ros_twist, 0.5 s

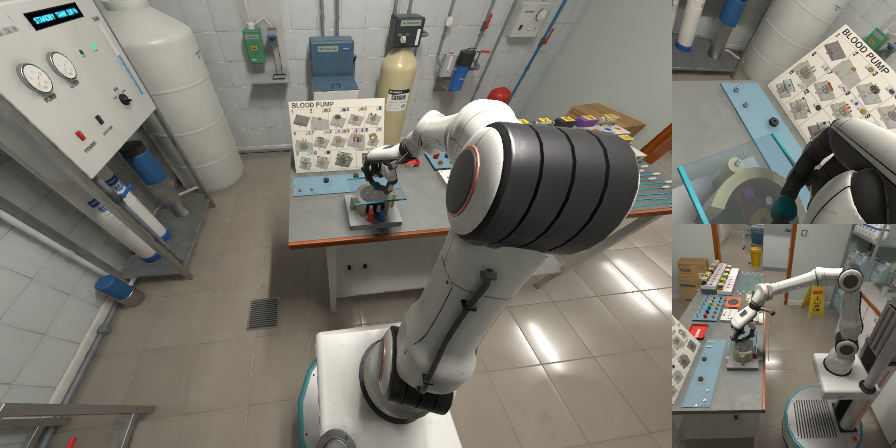R 615 -67 131, 0 -2 -100, 87 50 -1, 9, tips 24 45 154, 26 85 156, 9 65 89, -14 61 79, -31 59 72. Base. Camera 17 148 671, 63 -7 -77, -11 -99 0

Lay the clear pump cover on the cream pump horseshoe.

twist: {linear: {x: 0.000, y: 0.006, z: -0.008}, angular: {x: 0.00, y: 0.01, z: 0.00}}
gripper: {position: 0.000}
thumb: {thumb_x: 0.000, thumb_y: 0.000, thumb_z: 0.000}
index: {index_x: 0.000, index_y: 0.000, index_z: 0.000}
middle: {middle_x: 0.000, middle_y: 0.000, middle_z: 0.000}
ring: {ring_x: 0.000, ring_y: 0.000, ring_z: 0.000}
little: {little_x: 0.000, little_y: 0.000, little_z: 0.000}
cmd_vel: {linear: {x: 0.000, y: 0.000}, angular: {z: 0.000}}
